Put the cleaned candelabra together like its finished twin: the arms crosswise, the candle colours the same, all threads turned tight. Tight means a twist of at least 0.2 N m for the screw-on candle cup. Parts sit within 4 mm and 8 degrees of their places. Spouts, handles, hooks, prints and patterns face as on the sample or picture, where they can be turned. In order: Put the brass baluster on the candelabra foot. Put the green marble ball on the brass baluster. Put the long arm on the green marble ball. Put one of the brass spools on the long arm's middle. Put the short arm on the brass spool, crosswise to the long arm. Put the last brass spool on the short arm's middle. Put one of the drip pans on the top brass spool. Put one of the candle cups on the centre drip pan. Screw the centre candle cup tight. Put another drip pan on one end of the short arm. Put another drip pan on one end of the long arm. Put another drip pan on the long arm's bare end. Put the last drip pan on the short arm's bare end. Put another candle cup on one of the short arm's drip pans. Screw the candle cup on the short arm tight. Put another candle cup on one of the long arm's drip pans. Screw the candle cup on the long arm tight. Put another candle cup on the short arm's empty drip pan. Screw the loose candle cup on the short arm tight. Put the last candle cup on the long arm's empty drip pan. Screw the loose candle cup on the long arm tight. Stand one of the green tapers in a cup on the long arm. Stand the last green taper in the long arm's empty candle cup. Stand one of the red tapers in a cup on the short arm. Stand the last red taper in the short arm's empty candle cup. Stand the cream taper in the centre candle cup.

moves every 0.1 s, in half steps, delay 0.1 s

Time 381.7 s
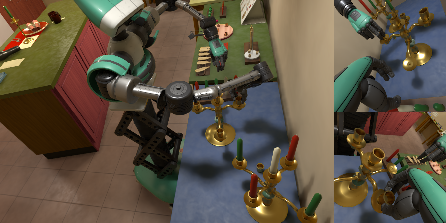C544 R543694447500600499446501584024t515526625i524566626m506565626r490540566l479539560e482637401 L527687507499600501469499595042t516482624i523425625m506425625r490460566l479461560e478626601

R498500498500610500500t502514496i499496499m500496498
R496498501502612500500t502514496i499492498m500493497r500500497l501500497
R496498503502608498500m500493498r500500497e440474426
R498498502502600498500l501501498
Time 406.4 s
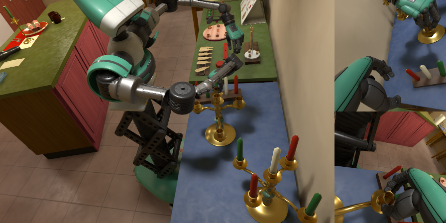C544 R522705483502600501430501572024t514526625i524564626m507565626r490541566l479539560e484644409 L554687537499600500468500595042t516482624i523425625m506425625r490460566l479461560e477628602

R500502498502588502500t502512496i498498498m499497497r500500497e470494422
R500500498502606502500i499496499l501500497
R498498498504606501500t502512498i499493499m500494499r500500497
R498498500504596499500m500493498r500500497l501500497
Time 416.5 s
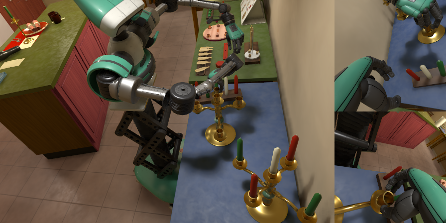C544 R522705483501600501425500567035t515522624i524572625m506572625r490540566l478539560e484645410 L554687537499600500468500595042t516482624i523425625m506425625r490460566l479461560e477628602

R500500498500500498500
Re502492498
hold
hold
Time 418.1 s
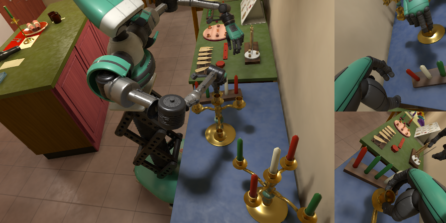C544 R522706483502600500523499597023t514528624i523567625m506567624r490540561l479539555e474638388 L554687537500600500468500595042t516482624i523425625m506425625r490460566l479461560e477628602

R498500500502580500500
R500502500502586502500t503512497r500501497l500501498
R500502500500596500500
R500502500500606500500
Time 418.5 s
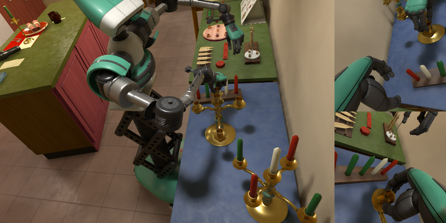C544 R522706483502600501570498571023t514528624i524567625m506567624r490540558l479540553e473640387 L554687537499600500468500595042t516482624i523425625m506425625r490460566l479461560e477627602

R502502500502612500500r499501499l500501499e527544558
R502502498502612500500
R502502498500612500500
R502502498498594500500r500502499l500501499e527534580
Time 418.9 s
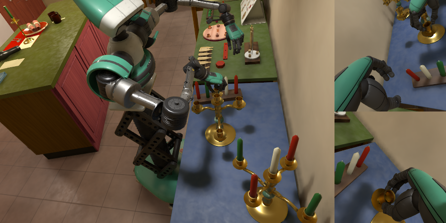C544 R522706483502600502600498506023t515528624i524567625m506566624r490541557l478541552e477648396 L554687537500600500468500595042t516482624i523425625m506425625r490460566l479461560e477628602

R502500498498554500500
hold
hold
hold
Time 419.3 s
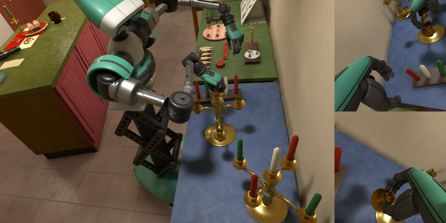C544 R522706483503600501593498464023t516528624i524567625m506566624r490543556l478542551e480653406 L554687537499600500468500595042t516482624i523425625m506425625r490460566l479461560e477628602

R502500498498498500500t501510498i499495499m500497499
R502500498498492500500t500504500i500498500m500499500
R502498498498484500500t500499500i500501500m500501500
R502500498498474500500i500501500
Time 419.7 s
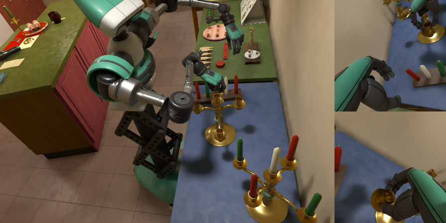C544 R522706483503600501594498466024t516527624i523567625m506566624r490543556l478542551e480653406 L554687537500600500468500595042t516482624i523425625m506425625r490460566l479461560e477628602

R502500500498444498500t500499500i500502500m500502500
R500500500498412498500t499498500i500503500m500503500e477466429
R500498500498392498500m500503500
R500498500498388500500t499498499
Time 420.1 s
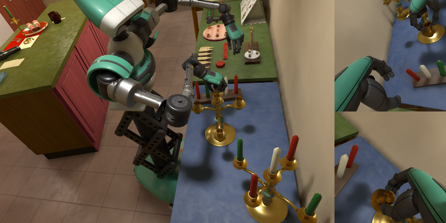C544 R522706483503600500600497502029t517525624i524569625m506568624r490543556l478542551e478649398 L554687537499600500468500595042t516482624i523425625m506425625r490460566l479461560e477628602

R498498500500390500500r500499501l500499501e477452449
R498498500500394500500t500498500i500501500m500501501r500499502e490438469
R500496502500404500500t499498501m500502501r500498506l500499504
R502496502500416500500r500499504l501497505
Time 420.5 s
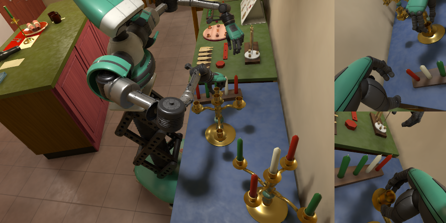C544 R521706483502600499572499570033t516523624i524571625m506570624r490542557l478541551e473639387 L554687537500600500468500595042t516482624i523425625m506425625r490460566l479461560e477628602

R502496502502422500500l501498506
R502498500502420500500r500498503
R500498500500416498500r500498503l500501503
R498498500500410498500r500499503l501500502
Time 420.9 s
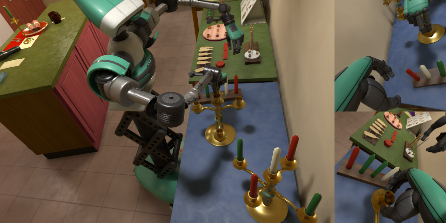C544 R522706483502600500524499597035t515521625i524572625m506572625r490541562l478539558e475637389 L554687537500600500468500595042t516482624i523425625m506425625r490460566l479461560e477628602

R498498502500400498500r500500502
R500500502498392500500
R500500502498388498500r500501501e542510598
R500500502498408498500r500501501
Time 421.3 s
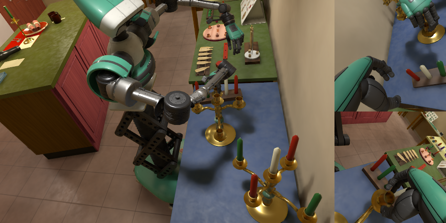C544 R522706483502600501458500591035t515521625i524572625m506572625r490539565l479539560e480644400 L554687537500600500468500595042t516482624i523425625m506425625r490460566l479461560e477628602

R500498500498448498500
hold
hold
R500500498500500500500
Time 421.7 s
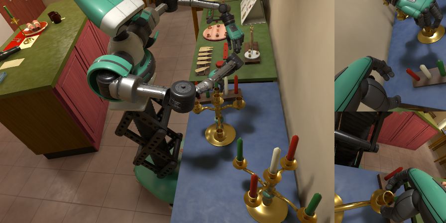C544 R522706483502600501425501566035t515521625i524572625m506572625r490540566l479539560e484644411 L554687537500600500468500595042t516482624i523425625m506425625r490460566l479461560e477628602

hold
hold
R500500500500504500500t500504500i500498500m500498500
R500500500500510500500t500509500i500493500m500492500
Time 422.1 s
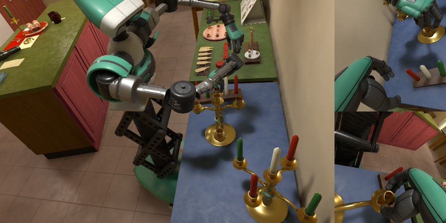C544 R522706483502600501425501566035t515521625i524572625m506572625r490540566l479539560e484644411 L554687537499600500468500595042t516482624i523425625m506425625r490460566l479461560e477628602

R500502498500516500500t500512500i500489500m500488500
R500502498500526500500t500504499i500499500m500499500
R498502498500556500500t501507497i499500499m500501498r500500499l500500498e480498445
R500502498502588500500t502513495i499498498m500498497r500500497l500500497
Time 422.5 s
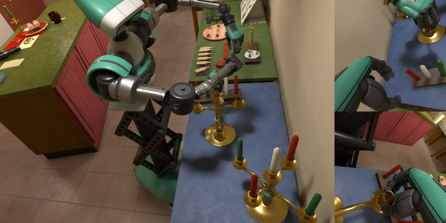C544 R522706483502600501432501573024t514526625i524566626m506565626r490540566l479539560e483645408 L554687537500600500468500595042t516482624i523425625m506425625r490460566l479461560e477628602

R498500498502606502500t502514496i499496498m500496498e462484411
R498500500504608501500i499494499m500495499r500500497l501500497
R498498500504596501500m500494499r500500497
R498498502504584499500l501501498
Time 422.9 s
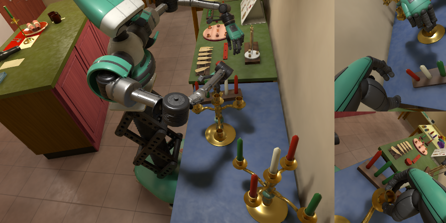C544 R522707482502600500491500600023t514529624i523568625m506567624r490540563l479539557e477642393 L554687537499600500468500595042t516482624i523425625m506425625r490460566l479461560e477628602

R498500500502578502500r500500497l500501498
R498500500500576502500l500500498e494480489
R498500500500576502500r500501497l500500498
R498502500502582500500
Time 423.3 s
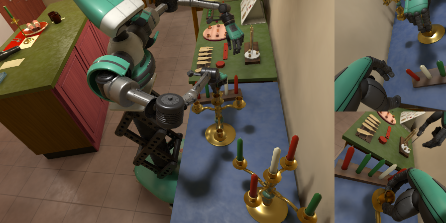C544 R522706483502600500545499589023t514528624i523567625m506566625r490540559l479540554e474636387 L554687537499600500468500595042t516482624i523425625m506425625r490460566l479461560e477628602

R500502498502596500500
R500500498502606502500r499501499l500501499
R502500500502612502500
R502502500500612500500e533542571
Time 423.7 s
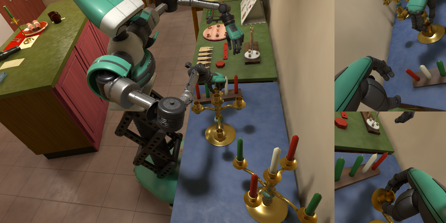C544 R522706483502600501589498546023t515529624i523568625m506567625r490541557l479540552e474643389 L554687537500600500468500595042t516482624i523425625m506425625r490460566l479461560e477628602

R502502498500612500500i499493498r500501499l500501499
R502502498500612502500
R504502497500612502500e524540597
R501502496498596502500
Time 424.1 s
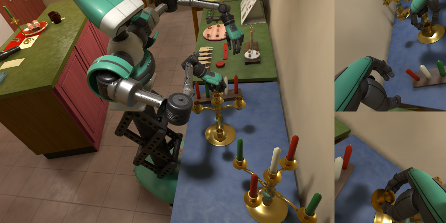C544 R522706483503600502596498472023t515528624i523567625m506566625r490542556l478541551e480651404 L554687537500600500468500595042t516482624i523425625m506425625r490460566l479461560e477628602

R501502496496556503500
Ri500495499m499497499r500501499
R501502496498504502500
hold
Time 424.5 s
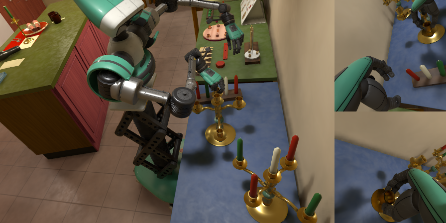C544 R522706483503600501576498435023t515527624i523566625m506565625r490542556l478542551e482656415 L554687537500600500468500595042t516482624i523425625m506425625r490460566l479461560e477628602

Rt501511498i499496499m500497499
R501500496498498500500t500505499i500498499m500499499
R501498496498494500500t500499500i500501500m500501500
R499498496498486500500
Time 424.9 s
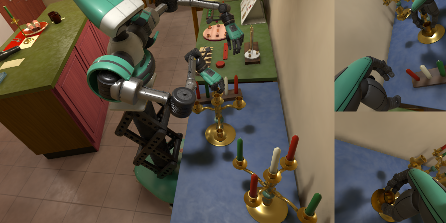C544 R522706483503600501576498435024t515526624i524566625m506565624r490543556l478542551e482656415 L554687537500600500468500595042t516482624i523425625m506425625r490460566l479461560e477628602

R499500496498478502500t500499500i500502500m500502500
R500500498498448500500t500499500i500503500m500503500
R500500500498412500500t499498500i500503500m500504500e486462423
R500498498498388498500t499497499
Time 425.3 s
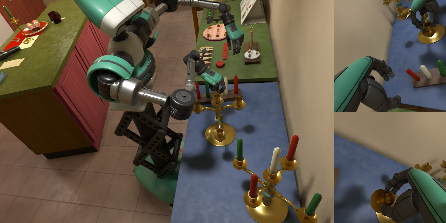C544 R522706483503600500590497457029t515524624i524569625m506568624r490543556l478542551e482654411 L554687537499600500468500595042t516482624i523425625m506425625r490460566l479461560e477628602

R498498498498382500500e468454402
R496500501498382500500t500499500i500501500m500501500r500499502l500499501
R498498502498382500500i500501500m500502500r500498506l501497503e469456430
R498498502500390498500m501502501r500499504l501498505e479448453
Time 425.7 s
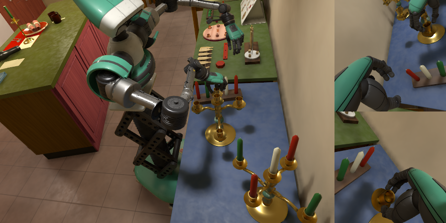C544 R522706483502600500594498535034t515522624i524571625m506570624r490542557l478541551e476645393 L554687537499600500468500595042t516482624i523425625m506425625r490460566l479461560e477628602

R500496502500404500500i500501501r500497504e493438475
R500498500500414500500r500499505l500500502
R502496500500420500500i500501500l500500502
R502498500500424500500
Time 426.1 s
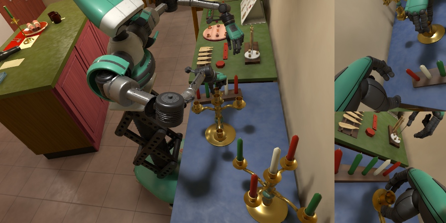C544 R522706483502600500553499585035t515522624i524572626m507572625r490540563l479539556e474635387 L554687537500600500468500595042t516482624i523425625m506425625r490460566l479461560e477628602

R502496502500424500500r500500502l500500502
R500500502500416500500e509564525
R500500500500402500500r500500501l500500502
R500502500500392500500
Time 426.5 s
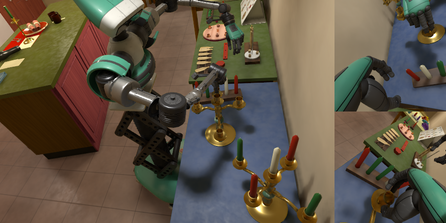C544 R522706483502600500501500600035t515522624i524572625m507572625r490540566l478539558e476638390 L554687537500600500468500595042t516482624i523425625m506425625r490460566l479461560e477628602

R502496502500386498500
R500498502500410498500
R498498502498452500500
hold
